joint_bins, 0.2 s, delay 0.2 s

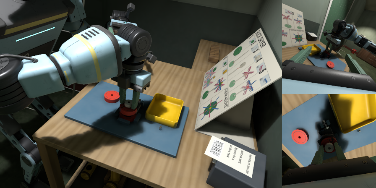R joints 125 13 -81 75 -90 100 161, 575 -44 915, 0 -1 -100, 99 -15 0, 35. L joints 49 34 6 142 -104 61 3, 459 168 1031, 60 -80 -7, -78 -60 15, 110. Torso joints 318. Camera 774 -502 1317, -27 76 -59, 91 40 10

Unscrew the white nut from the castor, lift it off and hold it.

128 128 128 128 128 128 128 0 128 128 128 128 128 128 128 255 128
